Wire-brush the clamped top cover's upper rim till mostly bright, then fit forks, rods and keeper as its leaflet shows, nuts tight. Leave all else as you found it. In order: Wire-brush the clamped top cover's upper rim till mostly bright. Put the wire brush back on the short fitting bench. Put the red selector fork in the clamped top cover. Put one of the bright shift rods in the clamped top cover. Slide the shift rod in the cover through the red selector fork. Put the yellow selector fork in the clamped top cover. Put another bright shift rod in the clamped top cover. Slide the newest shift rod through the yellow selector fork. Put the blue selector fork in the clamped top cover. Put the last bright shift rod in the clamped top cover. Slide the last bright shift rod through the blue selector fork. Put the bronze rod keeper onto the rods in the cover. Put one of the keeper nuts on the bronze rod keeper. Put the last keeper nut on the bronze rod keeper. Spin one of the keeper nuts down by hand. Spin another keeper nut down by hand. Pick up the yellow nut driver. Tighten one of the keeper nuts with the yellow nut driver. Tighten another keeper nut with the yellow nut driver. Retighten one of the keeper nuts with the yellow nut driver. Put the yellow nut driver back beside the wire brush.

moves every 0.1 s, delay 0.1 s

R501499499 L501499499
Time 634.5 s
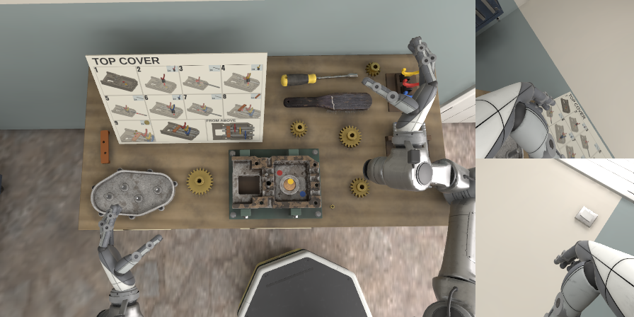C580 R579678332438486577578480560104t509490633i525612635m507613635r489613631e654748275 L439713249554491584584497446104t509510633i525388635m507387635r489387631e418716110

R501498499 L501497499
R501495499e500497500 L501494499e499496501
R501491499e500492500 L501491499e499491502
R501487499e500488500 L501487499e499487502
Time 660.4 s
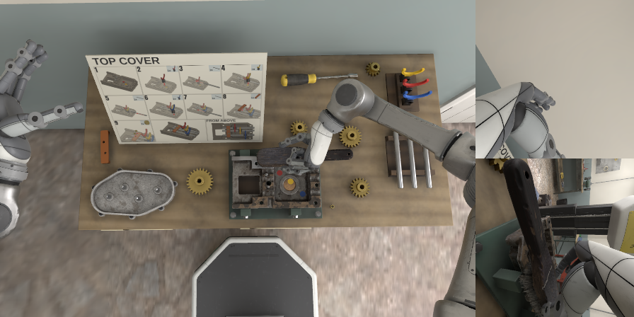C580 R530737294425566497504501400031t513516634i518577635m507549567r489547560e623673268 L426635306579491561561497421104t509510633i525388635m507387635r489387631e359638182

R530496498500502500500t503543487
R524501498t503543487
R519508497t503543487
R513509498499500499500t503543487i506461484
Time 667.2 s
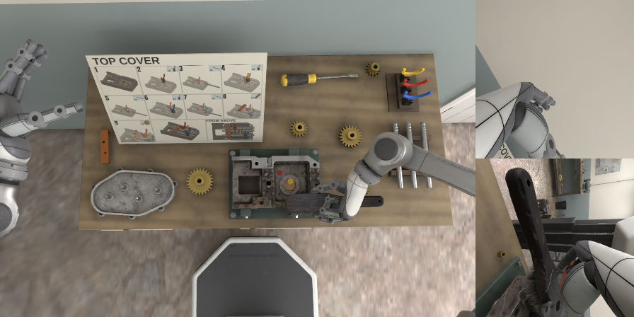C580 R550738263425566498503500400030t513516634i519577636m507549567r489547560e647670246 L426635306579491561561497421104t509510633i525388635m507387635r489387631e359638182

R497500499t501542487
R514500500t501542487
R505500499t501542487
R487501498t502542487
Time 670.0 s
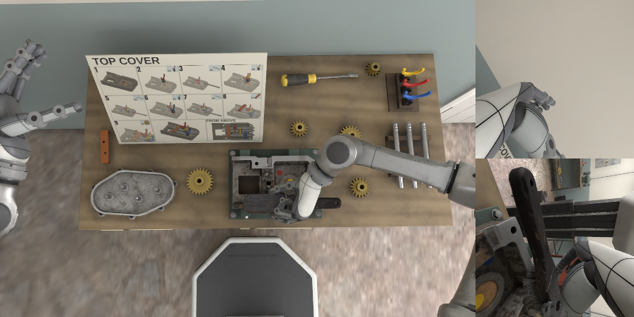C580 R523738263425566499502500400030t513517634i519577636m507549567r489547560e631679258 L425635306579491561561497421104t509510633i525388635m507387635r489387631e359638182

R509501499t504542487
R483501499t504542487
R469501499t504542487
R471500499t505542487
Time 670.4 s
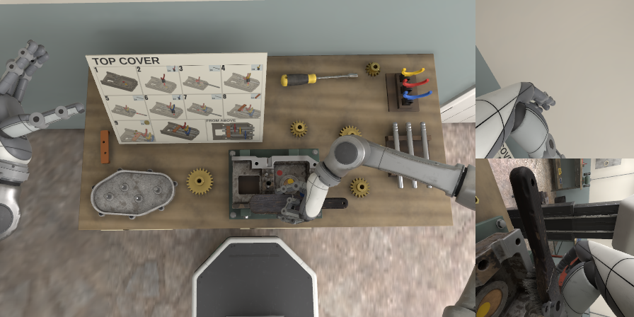C580 R524738263425566499502500400030t513517634i518577636m507549567r489547560e634679256 L426635306579491561561497421104t509510633i525388635m507387635r489387631e359638182

R494500499t505542487
R518501499t505542487
R533501499t505542487
R532500499t505542487
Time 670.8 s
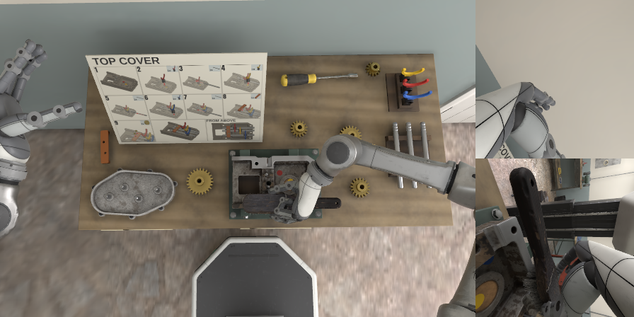C580 R523738263425566499502500400030t513517634i518577636m507549567r489547560e631680258 L425635306579491561561497421104t509510633i525388635m507387635r489387631e359638182

R509500499t505542487
R484501498t505542487
R469501498t505542487
R472500499t505542487
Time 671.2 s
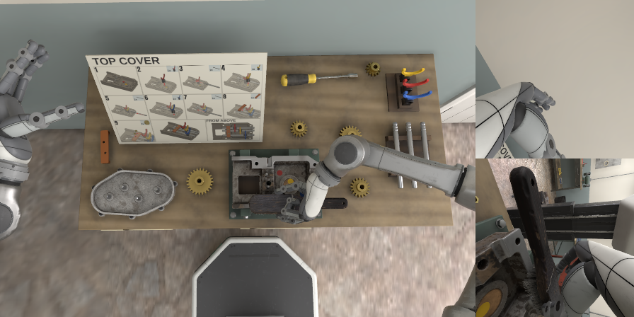C580 R524738263425566499502500400030t513517634i519577636m507549567r489547560e634679256 L426635306579491561561497421104t509510633i525388635m507387635r489387631e359638182

R493500499t505542487
R519501499t505542487
R534501499t505542487
R532500499t505542487
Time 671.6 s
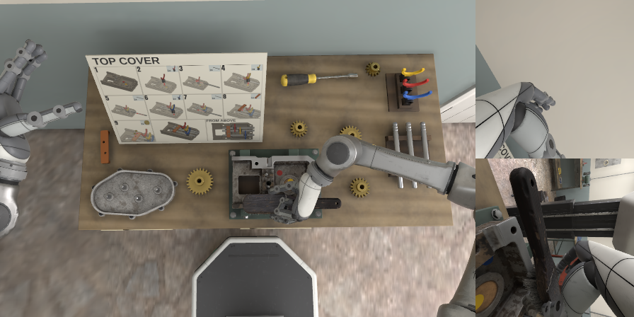C580 R523738263425566499501500400030t513517634i518577636m507549567r489547560e631680258 L425635306579491561561497421104t509510633i525388635m507387635r489387631e359638182

R509500499t505542487
R483501499t506542487
R469501499t506542487
R469500499t506542487
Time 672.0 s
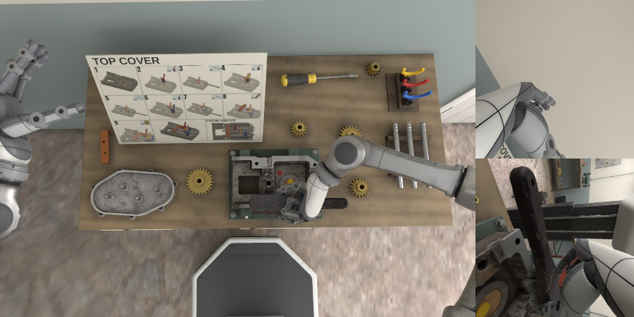C580 R526738263425566499501500400030t513517634i519577636m507549567r489547560e634679256 L426635306579491561561498421104t509510633i525388635m507387635r489387631e359638182

R481500499t506542487
R493501499t506542487
Rt506542487
Rt506542486
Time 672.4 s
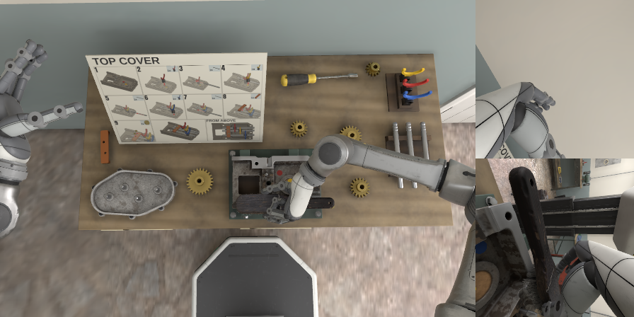C580 R517738263425566499502500400030t513517634i519577636m507549567r489547560e628681260 L426635306579491561561497421104t509510633i525388635m507387635r489387631e359638182

R500500499t506542486
R492497498499500500500t506542486
R484494498t506542487i504460484
R482497499t506542487
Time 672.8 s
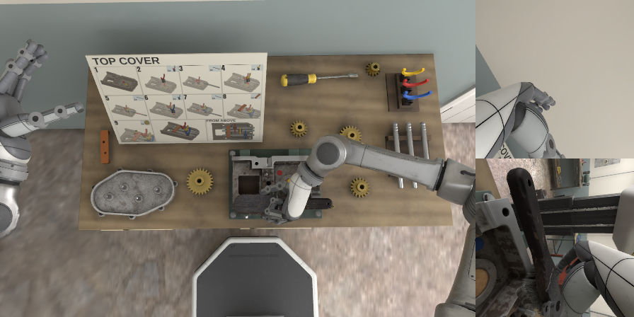C580 R515737262425566498502499400030t513517633i519577636m507549567r489547560e627682261 L426635306579491561561497421104t509510633i525388635m507387635r489387631e359638182

R485502499t506542487
R492503499t507542487
Rt506542487
Rt506542487i506460484
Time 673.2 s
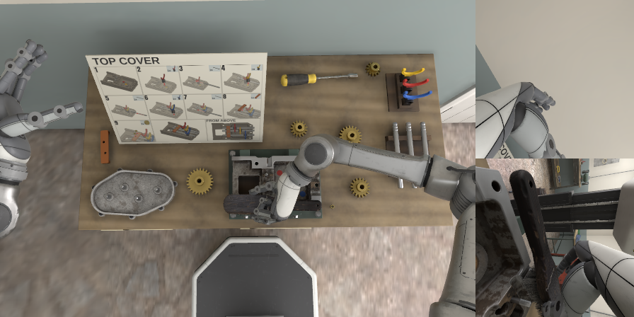C580 R509738262425566498502499400030t513517634i516577636m507549567r489547560e622684263 L426635306579491561561497421104t509510633i525388635m507387635r489387631e359638182

Rt506542487
R499500499t506542487
R491500499t506541487
R486500499t506541487
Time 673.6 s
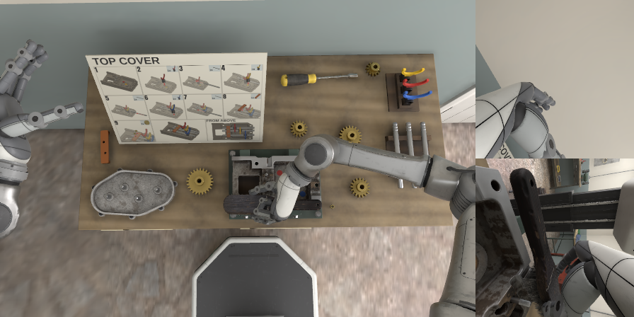C580 R509738262425566498501499400030t513517634i518577636m507549567r489547560e621684263 L426635306579491561561497421104t509510633i525388635m507387635r489387631e359638182

R497500499t506542487
R510500499t506542487
R505500498t506542487
R493501498t506542487
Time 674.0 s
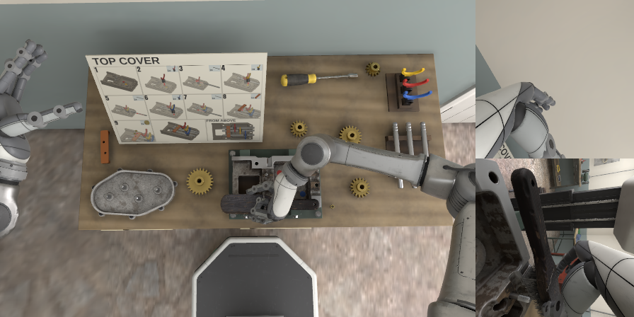C580 R508738263425566498501499400030t513517634i518577636m507549567r489547560e620684264 L425635306579491561561497421104t509510633i525388635m507387635r489387631e359638182

R498501499t506542487
R509500500t506542487
R504500499t506542487
R493501498t506542487
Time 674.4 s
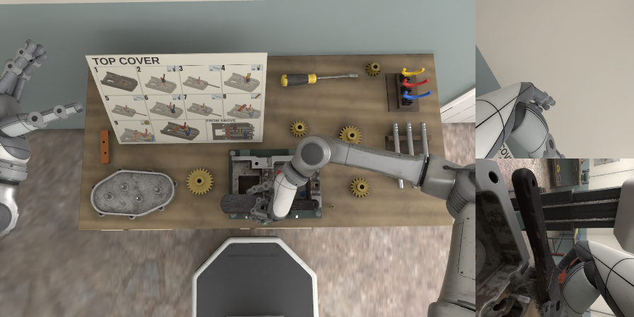C580 R508738263425566498501499400030t513517634i518577636m507549567r489547560e620684264 L425635306579491561561497421104t509510633i525388635m507387635r489387631e359638182

R498501499t506542487
R510500499t506542487
R504501499t506542487
R493501499t506542487
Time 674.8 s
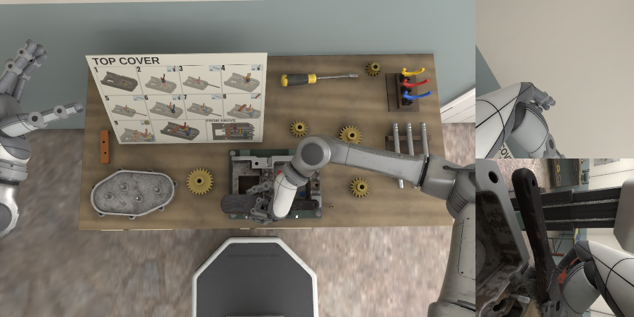C580 R508738262425566498501499400030t513517634i518577636m507549567r489547560e620684264 L425635306579491561561497421104t509510633i525388635m507387635r489387631e359638182

R498500499t506542487
R510500499t506542487
R504501499t506542487
R493501499t507542487
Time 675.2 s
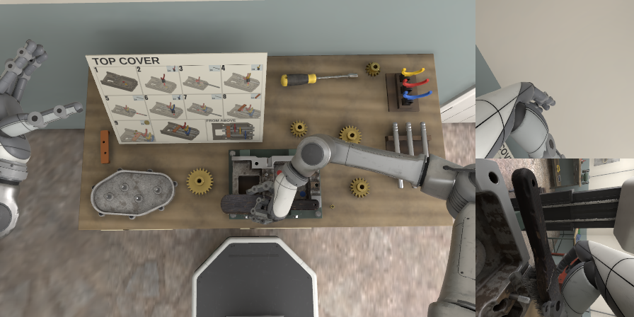C580 R508738262425566498501499400030t513517634i518577636m507549567r489547560e620684264 L425635306579491561561497421104t509510633i525388635m507387635r489387631e359638182

R498500499t507542487
R509500499t507542487
R504500499t507542487
R491501498t507542487
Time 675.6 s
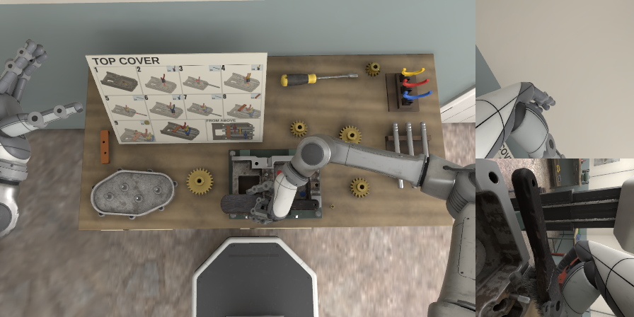C580 R508738262425566498501499400030t513517634i518577636m507549567r489547560e620684264 L425635306579491561561497421104t509510633i525388635m507387635r489387631e359638182

R489501499t507542487
R494500499t507542487
Rt507541487
Rt507542487
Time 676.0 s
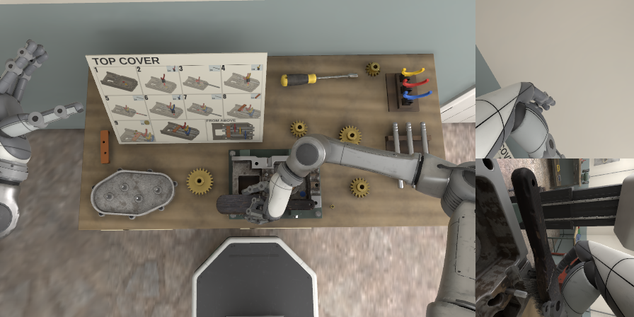C580 R504738262425566498502499400030t513517634i518577636m507549567r489547560e618685265 L426635306579491561561497421104t509510633i525388635m507387635r489387631e359638182

R501497499t507542487
R501487499t507542487
R503474499500503500500t507542487
R510463500500510500500t507542487
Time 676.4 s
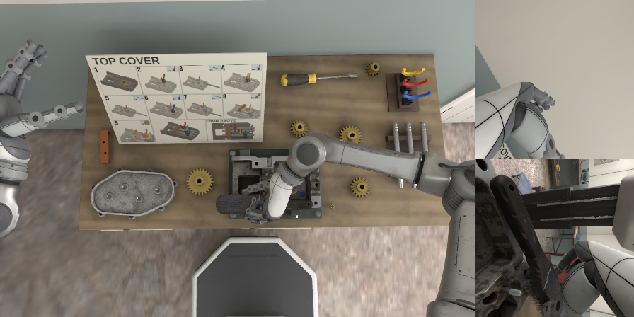C580 R504736262425566498501499400030t513517634i518577636m507549567r489547560e618684265 L426635306579491561561497421104t509510633i525388635m507387635r489387631e359638182

R519457501500517501500t507542487
R526461501499522501500t507542487
R528469500499525501500
R527477501500526501500
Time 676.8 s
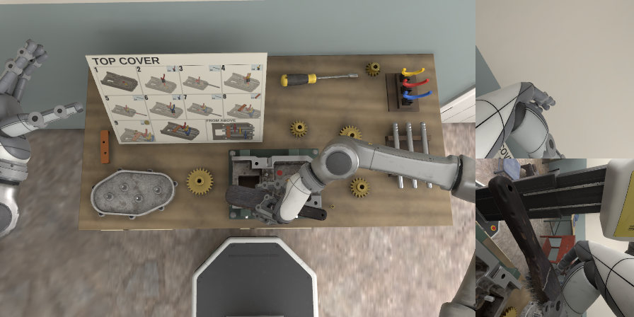C580 R512719264428567517475498403030t513517634i518577636m507549567r489547560e631674261 L426635306579491561561497421104t509510633i525388635m507387635r489387631e359638182

R526483502500526501500
R525489502500526501500
R525492502500526500500
R526497502500526500500
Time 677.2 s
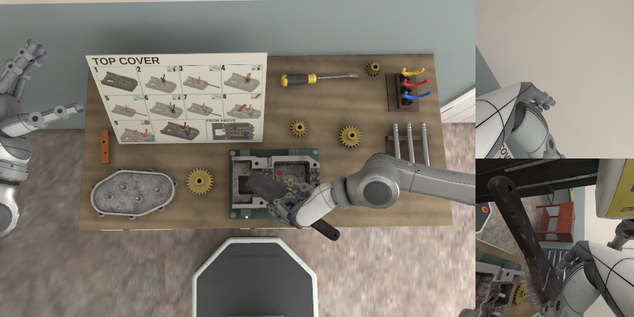C580 R522713266437566541444498417030t513517634i518577636m507549567r489547560e647664250 L426635306579491561561497421104t509510633i525388635m507387635r489387631e359638182

R525500502500525500500
R521502500499521501500e508469495
R516503500499517501500e510498485
R514506501499516500500e511526473
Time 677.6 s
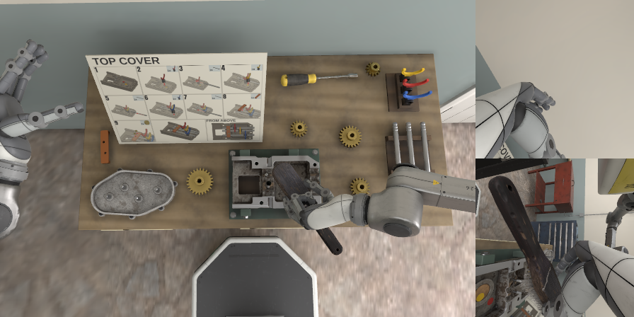C580 R533713268456566561417497444030t513517634i518577636m507549567r489547560e654650245 L426635306579491561561497421104t509510633i525388635m507387635r489387631e359638182

R518510503500519499500
R522514503500523500500
R524523504500526500500e504566439
R523531504500526500500e494576430
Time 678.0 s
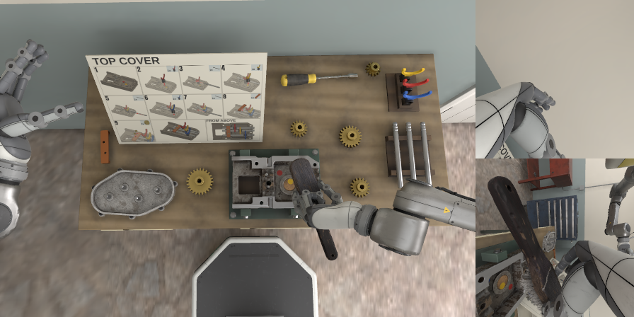C580 R541719270475566571405497469030t513517634i518577636m507549567r489547560e659664229 L426635306579491561561497421104t509510633i525388635m507387635r489387631e359638182

R520535503500521499500e486570432
R514535501500515499500e482556442
R508530500500509499500e482541458
R503525499e485529471
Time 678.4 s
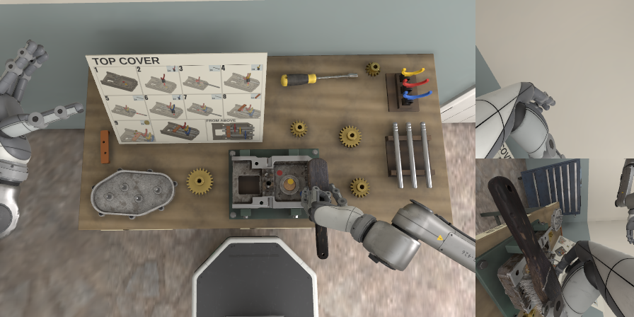C580 R549733272494567574400497495030t513517634i518577636m507549567r489547560e655691204 L426635306579491561561497421104t509510633i525388635m507387635r489387631e359638182

R500515499e490517484
R500506499e495507493
Re498502498
hold
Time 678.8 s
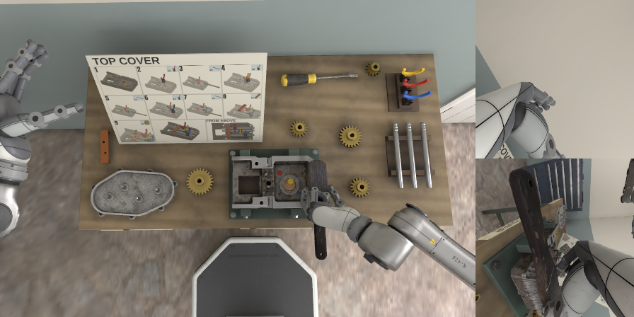C580 R550738272496567574400497497030t513517634i518578636m507549567r489547560e651698195 L426635306579491561561497421104t509510633i525388635m507387635r489387631e359638182

hold
R500500505
R500500513
R500500507
R501500492
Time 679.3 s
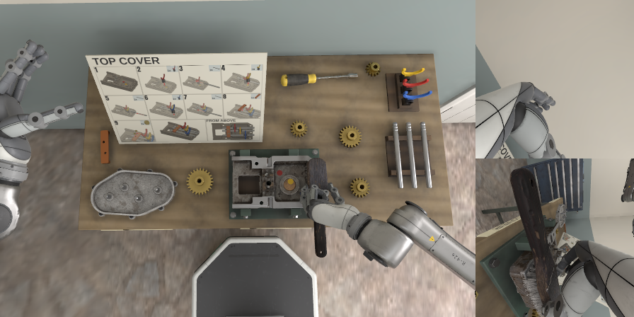C580 R549738275496567574400497497030t513517634i518577636m507549567r489547560e651699197 L426635306579491561561497421104t509510633i525388635m507387635r489387631e359638182

R501500495501500500500
R501500506
R500500505
R501500492
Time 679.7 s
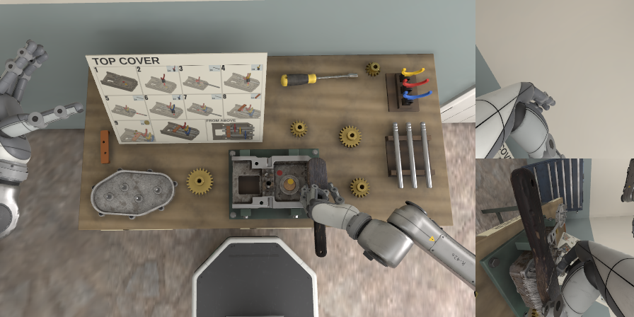C580 R549738275496567574400497497030t513517634i518577636m507549567r489547560e650699197 L426635306579491561561497421104t509510633i525388635m507387635r489387631e359638182

R501500493
R501500505
R501500505
R501500493
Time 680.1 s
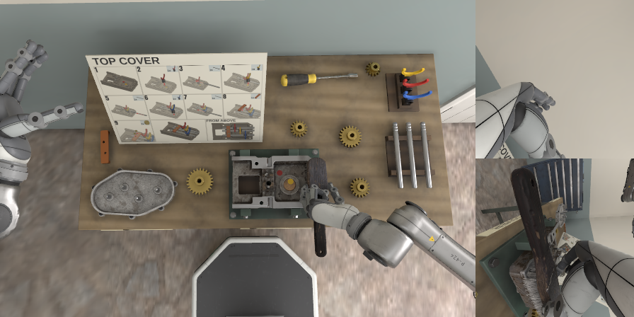C580 R549738274496567574400497497030t513517634i518577636m507549567r489547560e650699196 L426635306579491561561497421104t509510633i525388635m507387635r489387631e359638182

R501500493
R500500504
R500500504
R501500493
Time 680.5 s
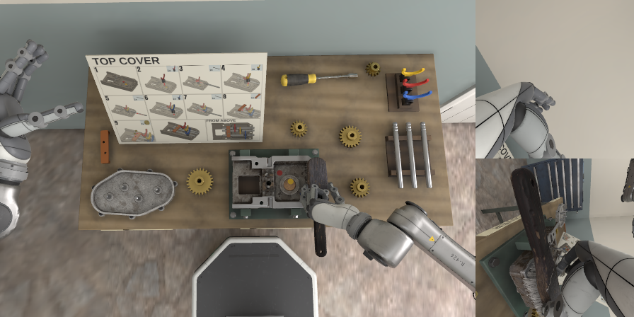C580 R550738274496567574400497497030t513517634i518577636m507549567r489547560e650700196 L426635306579491561561497421104t509510633i525388635m507387635r489387631e359638182

R501500495
R500500506
R500500504
R501500492
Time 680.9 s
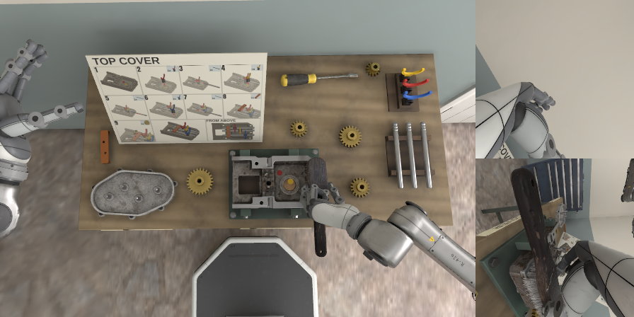C580 R549738275496567574400497497030t513517634i518577636m507549567r489547560e650700195 L426635306579491561561497421104t509510633i525388635m507387635r489387631e359638182

R501500495
R500500506
R500500511
hold
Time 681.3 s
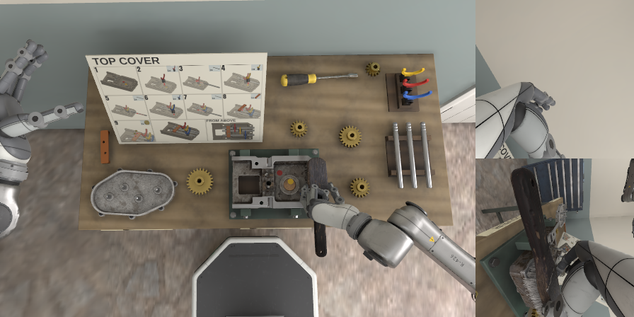C580 R549738275496567574400497497030t513517634i518577636m507549567r489547560e649701195 L426635306579491561561497421104t509510633i525388635m507387635r489387631e359638182

hold
R501500499
R501499499
Re502497505
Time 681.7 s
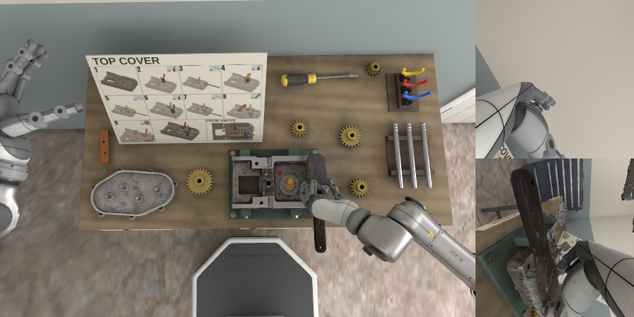C580 R549738276496567574400497497030t513517634i518578636m507549567r489547560e649701196 L426635306579491561561497421104t509510633i525388635m507387635r489387631e359638182

Re505491511
R501498499e507488514
R504489504500499500500e508485514
R508479510500497500500e512478519
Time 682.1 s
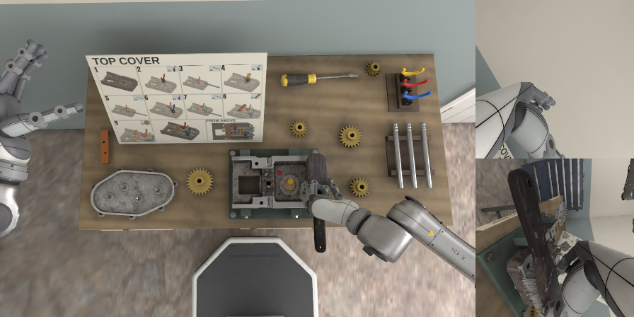C580 R550738276496567574400497497030t513517634i518578636m507549567r489547560e651698200 L426635306579491561561497421104t509510633i525388635m507387635r489387631e359638182

R517479524500494500500e521456534
R525488536500490500500
R525494536500492500500
R520496527500495501500
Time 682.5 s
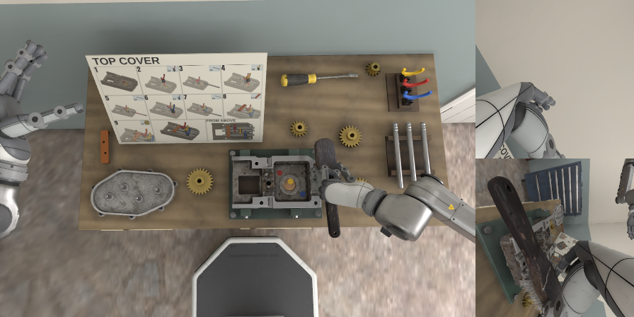C580 R555731285490567574401498488030t513517634i518577636m507549567r489547560e658681212 L426635306579491561561497421104t509510633i525388635m507387635r489387631e359638182

R513496517500495501500
R513496516501496500500
R514498518501497499500
R516499522500496500500
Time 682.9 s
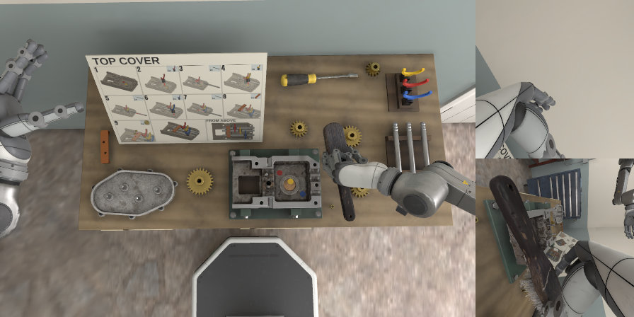C580 R562730296484567573402498481030t513517634i518577636m507549567r489547560e661663224 L426635306579491561561497421104t509510633i525388635m507387635r489387631e359638182

R523497533500492501500
R530495543501490501500
R532494547502490501500
R529495547501495500500
